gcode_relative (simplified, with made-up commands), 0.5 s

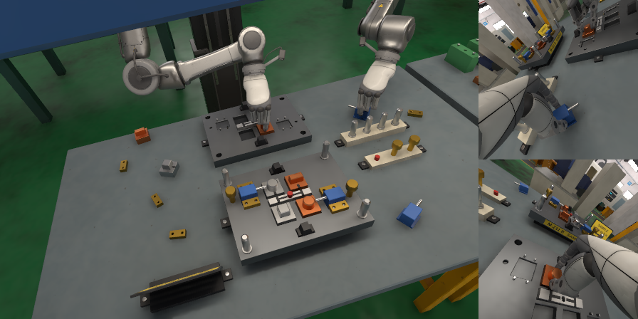R 433 24 56, 1 1 -100, 97 -23 1, 11, tips 15 31 134, 16 67 136, 7 48 68, -11 46 60. L 459 342 31, 0 0 -100, -66 75 0, 11, tips 15 -30 134, 17 -67 135, 7 -47 74, -11 -44 66. Base. Camera 1077 -161 643, -67 9 -74, 26 96 -11

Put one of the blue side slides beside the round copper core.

T1 G91 G1 X0.0 Y0.3 Z3.0 A0.0 B0.0 C0.0 S15.0
T1 M100 (thumb) -1.4 -16.6 3.3
T1 M100 (index) -1.8 16.9 4.2
T2 G91 G1 X-3.4 Y-29.3 Z22.1 A-0.2 B-0.2 C5.5 S0.0
T2 M100 (middle) 0.1 -0.6 -4.5
T2 M100 (ring) 0.0 -1.6 -4.6
